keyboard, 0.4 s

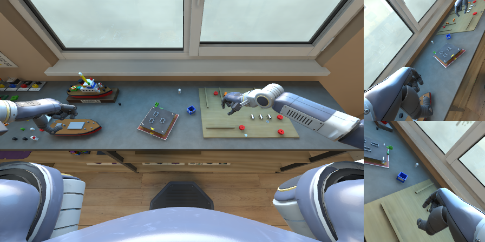R 236 530 409, -2 100 1, -45 -2 89, 18, tips 15 24 124, 15 70 125, 6 43 74, -10 40 66, -22 39 59. L -419 398 242, 1 100 0, -48 0 -88, 21, tips 17 -22 107, 17 -72 108, 6 -43 74, -10 -40 66, -21 -39 60. Base. Head 0 57. Camera 630, 0 84 54, 100 0 0

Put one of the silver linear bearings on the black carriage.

R> d94 f1 w7 e11
